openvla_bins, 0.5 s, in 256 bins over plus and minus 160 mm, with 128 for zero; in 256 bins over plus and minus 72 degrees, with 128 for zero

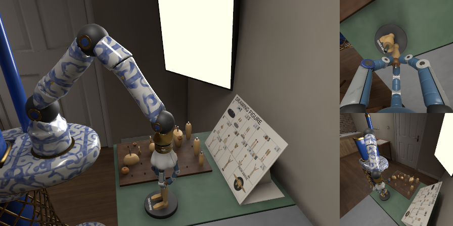R -18 248 967, 2 87 49, 75 32 -59, 14, tips 0 -15 146, 13 7 146, -14 8 146. Base. Camera 828, -2 -87 -49

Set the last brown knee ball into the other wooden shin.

128 128 128 128 128 128 84 128 110 131 144 138 131 112 138 131 128 128 128
